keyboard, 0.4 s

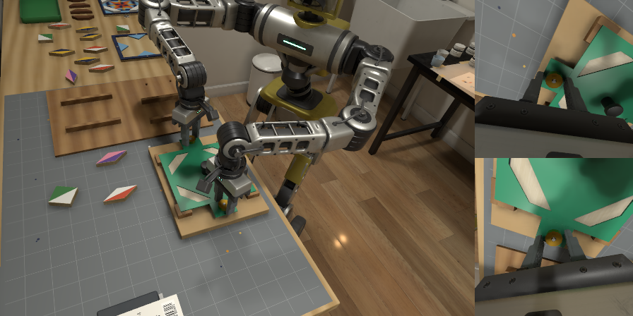R -60 669 758, 0 100 0, -52 0 -86, 38. L 47 668 525, 0 100 0, -62 0 79, 38. Base. Camera 725, 8 69 71, 99 -12 0

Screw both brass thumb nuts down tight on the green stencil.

R> q52 L> q51
